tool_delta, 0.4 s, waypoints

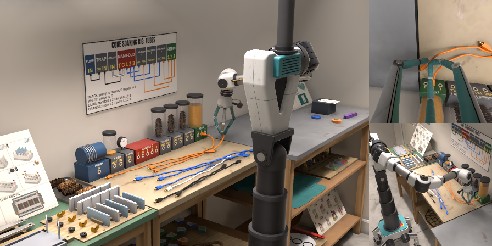R 188 728 2466, -7 99 14, -90 0 -43, 1, tips 0 -12 199, 2 4 200, -4 2 197. Base. Camera 1634, 0 26 96, 100 0 0

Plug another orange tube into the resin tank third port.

R469504517492496452506t500515495i481487490m513493494 B500500500
